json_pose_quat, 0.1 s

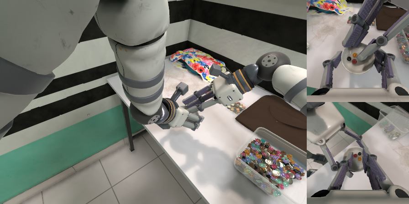R 508 31 122, -12 71 -70, 99 16 0, 26. L 500 39 90, 68 -35 -65, -45 -89 0, 82. Camera 130 28 466, 70 24 -67, 33 -94 0
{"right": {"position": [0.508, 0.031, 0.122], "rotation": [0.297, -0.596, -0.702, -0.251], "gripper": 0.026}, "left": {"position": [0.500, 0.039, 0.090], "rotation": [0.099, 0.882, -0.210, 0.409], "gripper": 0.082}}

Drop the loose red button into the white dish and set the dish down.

{"right": {"position": [0.511, 0.016, 0.148]}, "left": {"position": [0.500, 0.039, 0.069], "gripper": 0.079}}
